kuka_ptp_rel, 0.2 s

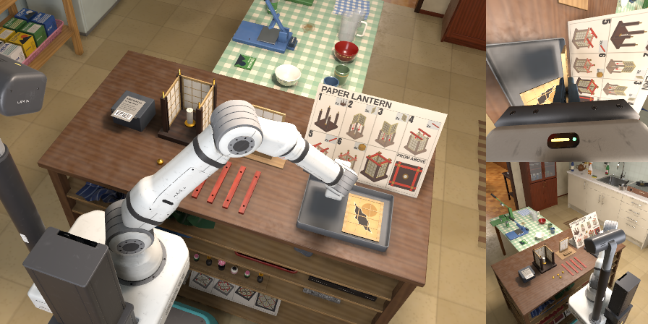R joints 59 34 101 60 40 -17, 480 -465 163, 64 2 -77, 77 2 64, 4. Torso joints 490. Base. Camera -476 -407 1282, 63 16 -76, 31 -95 6

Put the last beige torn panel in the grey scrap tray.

PTP_REL {A1 0.01, A2 0.55, A3 0.13, A4 0.69, A5 -0.33, A6 -0.92}
GRIP(0.3)
